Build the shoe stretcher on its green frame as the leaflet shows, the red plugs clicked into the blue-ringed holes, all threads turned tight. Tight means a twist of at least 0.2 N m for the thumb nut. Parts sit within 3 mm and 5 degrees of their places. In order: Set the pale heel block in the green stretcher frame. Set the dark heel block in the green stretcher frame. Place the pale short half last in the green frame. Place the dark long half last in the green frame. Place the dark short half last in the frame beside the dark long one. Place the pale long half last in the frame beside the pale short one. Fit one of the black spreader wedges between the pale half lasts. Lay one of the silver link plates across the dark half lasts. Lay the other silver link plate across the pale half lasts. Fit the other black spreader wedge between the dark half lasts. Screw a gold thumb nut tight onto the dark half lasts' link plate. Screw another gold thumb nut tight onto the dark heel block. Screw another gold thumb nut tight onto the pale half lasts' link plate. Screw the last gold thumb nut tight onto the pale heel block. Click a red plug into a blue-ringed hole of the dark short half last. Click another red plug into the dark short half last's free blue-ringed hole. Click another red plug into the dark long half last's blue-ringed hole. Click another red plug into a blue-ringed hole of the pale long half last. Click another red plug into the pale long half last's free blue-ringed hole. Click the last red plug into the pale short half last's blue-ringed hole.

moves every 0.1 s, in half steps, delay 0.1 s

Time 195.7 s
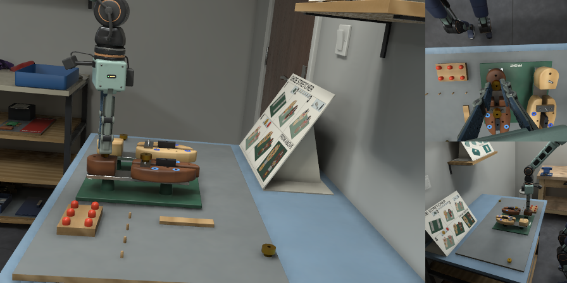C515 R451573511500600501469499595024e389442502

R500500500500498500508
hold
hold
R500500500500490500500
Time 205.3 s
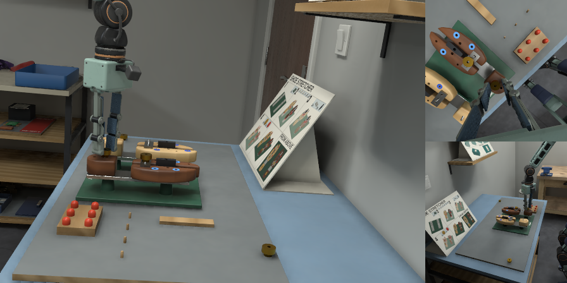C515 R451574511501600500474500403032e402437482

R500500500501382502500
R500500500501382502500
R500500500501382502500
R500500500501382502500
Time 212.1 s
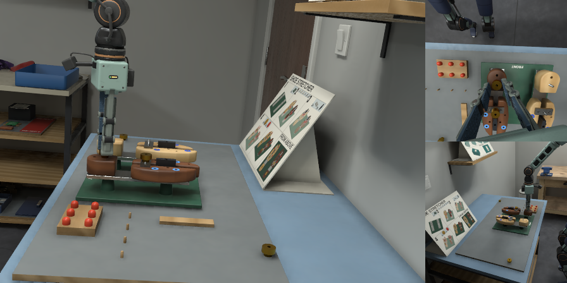C515 R451574511501600500453500588032e389442502

R500500500500398500500
R500500500501384502500
R500500500501380502500
R500500500500382500500
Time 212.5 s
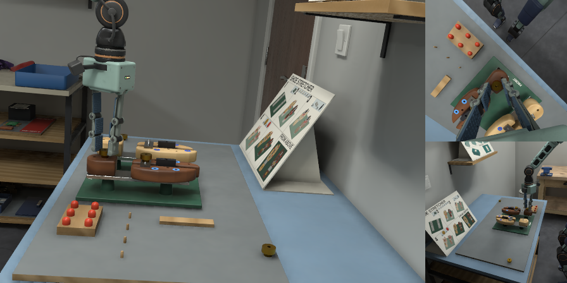C515 R451574511500600500403500526032e394439495

R500500500500380500500
R500500500501382502500
R500500500501382502500
R500500500500382500500
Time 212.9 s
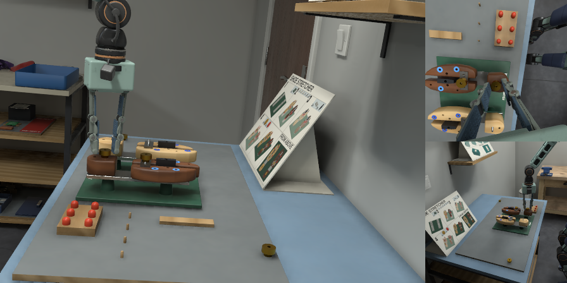C515 R451574511500600500420500440032e399438488

R498500501500382500500
R500500500501382502500
R500500500501382502500
R500500500501382502500
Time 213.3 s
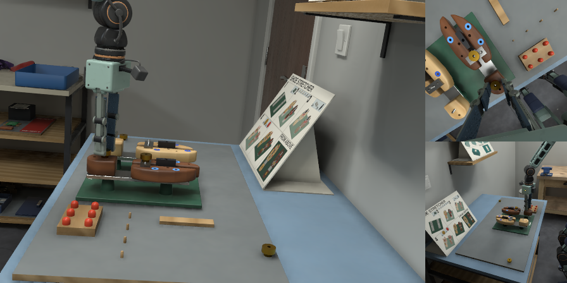C515 R451574511500600500496500400032e403437481

R500500500501380502500
R500500500500382500500
R500500500502382499500
R498500501501382502500
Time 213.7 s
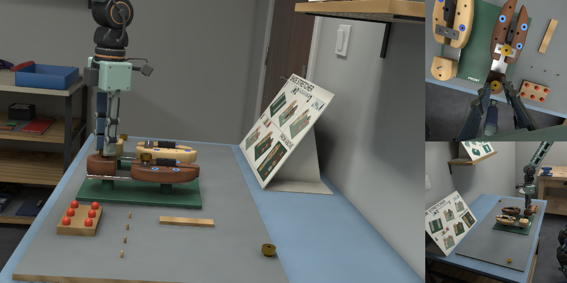C515 R451574511501600500576500435032e407437474

R500500500501382502500
R500500500500382500500
R500500500500380500500
R500500500501380502500
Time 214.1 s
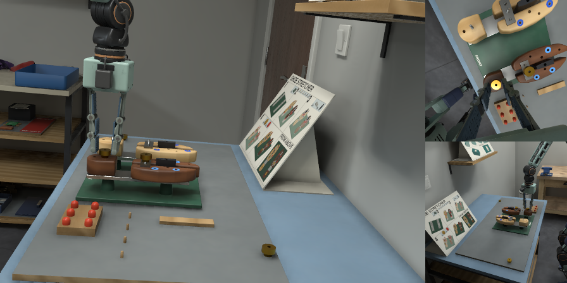C515 R451574511501600500598499519032e411439467

R500500500501382502500
R500500500500382500500
R501500502502382499500
R500502500502382499500
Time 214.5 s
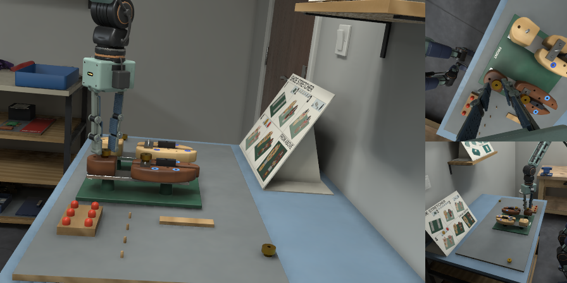C515 R451574511501600500547500588032e416442460

R499502498500384500500
R498500501500404500500
R501500502501432502500
R500500500501460502500
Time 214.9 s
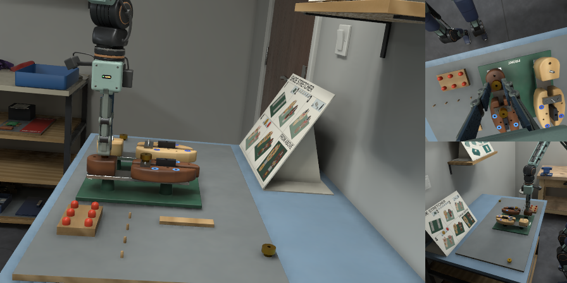C515 R451574511500600500478500598032e421445453

R500500500500480500481
R500500500500492500500
R500500500500498500500
hold
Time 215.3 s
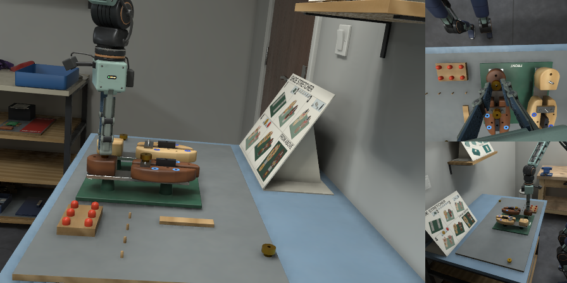C515 R451574511500600500468500595025e421445453

hold
hold
R500500500500504500500
R500500500500540500500
